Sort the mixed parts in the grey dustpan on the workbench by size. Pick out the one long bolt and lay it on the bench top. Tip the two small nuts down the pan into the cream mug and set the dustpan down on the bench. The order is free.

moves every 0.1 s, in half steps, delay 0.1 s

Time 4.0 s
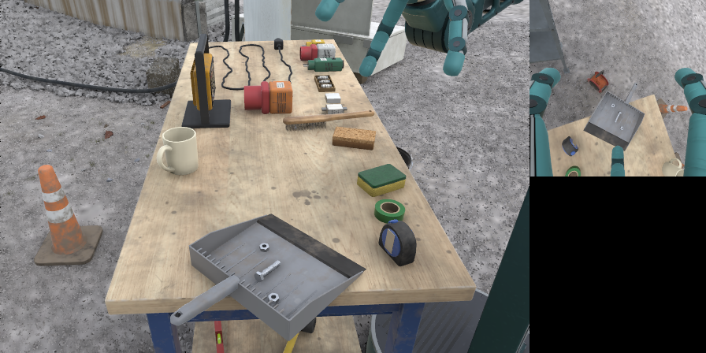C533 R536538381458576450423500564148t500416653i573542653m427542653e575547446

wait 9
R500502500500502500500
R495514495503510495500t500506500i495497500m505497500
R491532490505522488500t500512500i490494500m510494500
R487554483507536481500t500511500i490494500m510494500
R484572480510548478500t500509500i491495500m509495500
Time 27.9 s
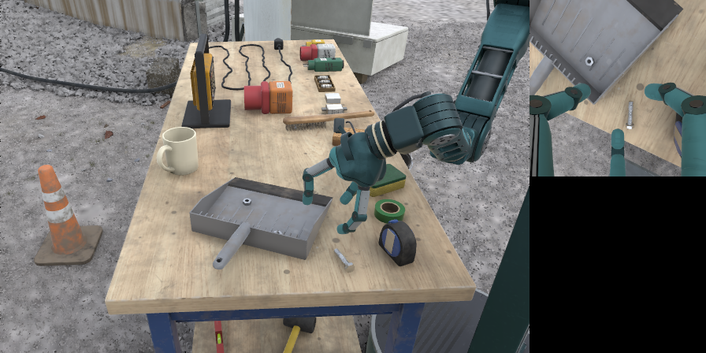C533 R531623417466593513591536480076t500453653i540523652m460523652e601606453

R488514516500520529500
R494508508501510516500
hold
R498500501501500502500
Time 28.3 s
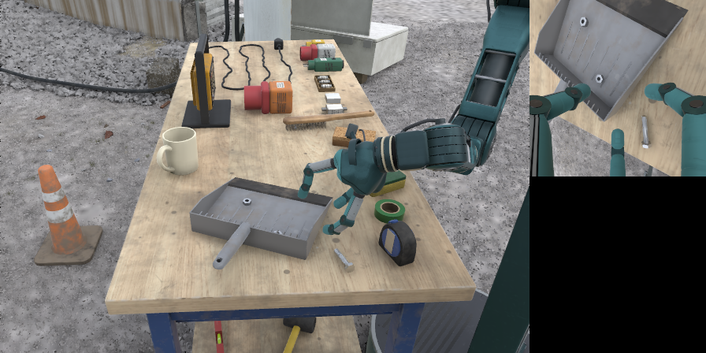C533 R529626420452586518580551469076t500453653i540523652m460523652e605610455

hold
R501500502
R499510502
R493524504
R487538506
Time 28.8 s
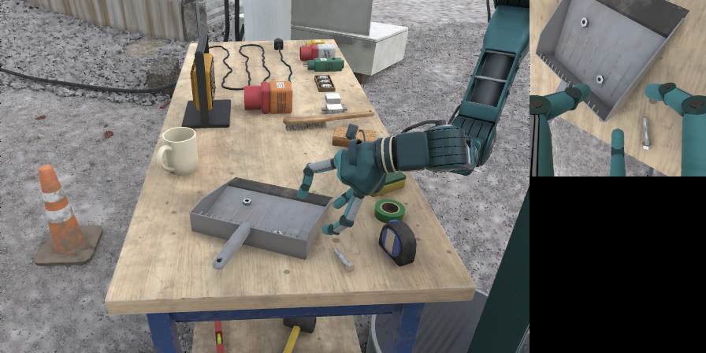C533 R529626421452586518580552470076t500453653i540523652m460523652e606610455

R483546507
R483546505
R487540504
R491530505
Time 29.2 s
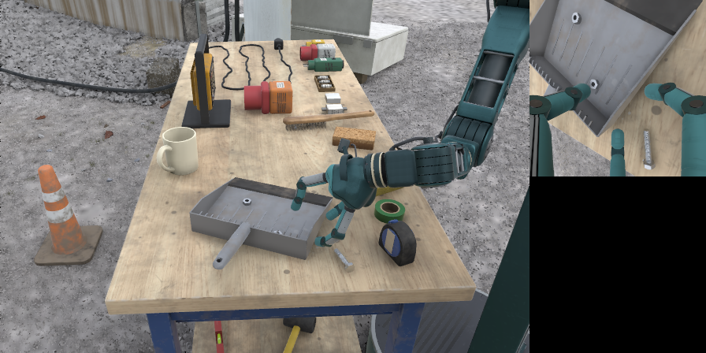C533 R526635422452586518580552469076t500453653i540523652m460523652e605611457

R493524504
R496514501
R498506501
R500500500
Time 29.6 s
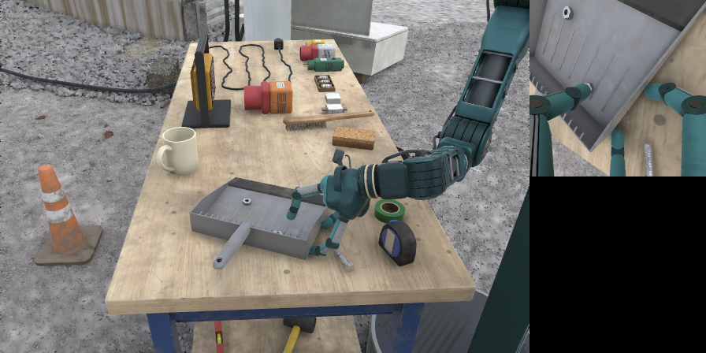C533 R524640422452586518580552469076t500453653i540523652m460523652e605612458

hold
Rt500504500i497498500m503498500
Rt500517501i490494500m510494500
Rt500517502
Rt500524496i491495500
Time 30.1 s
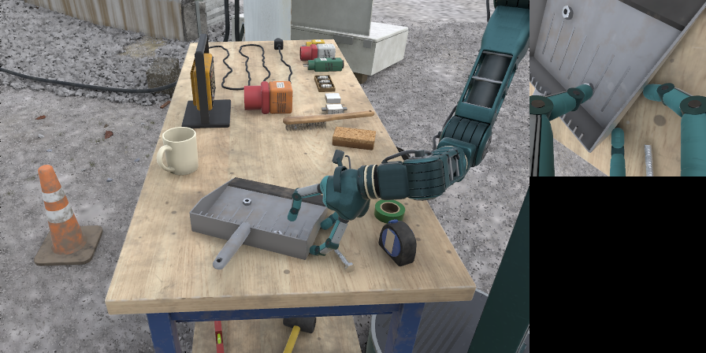C533 R524640422452586518580552469068t500459653i537521653m463521652e605612458

Rt500526492i491495499
Rt500525491i491495499
Rt500521491
Rt500519491i498499499
